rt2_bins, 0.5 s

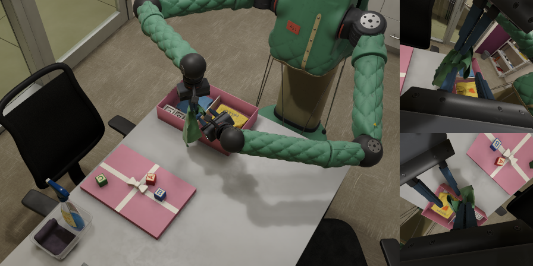R 786 -142 1095, 0 0 -100, 78 -62 0, 2. L 768 -96 1059, -45 -81 -38, -88 34 32, 42. Base. Camera 1670 474 2324, -51 -34 -79, -56 83 1

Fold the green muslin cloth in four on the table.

0 128 128 128 128 128 128 255 123 119 123 128 128 128 158 128 128 128
